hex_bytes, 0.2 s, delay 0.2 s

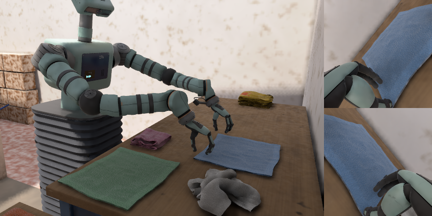R 147 379 881, 2 100 -1, 94 -2 -35, 33, tips 13 16 105, 18 62 105, 3 62 105. L 269 377 1104, 2 100 -1, -83 2 56, 33, tips 12 -16 105, 17 -63 106, 3 -63 105. Base. Camera 1214, 0 25 97, 100 -1 0

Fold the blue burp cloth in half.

7F280686780080080097B80080080080080080080080080080C7F7861800800800962800800800800800800800800800800800800
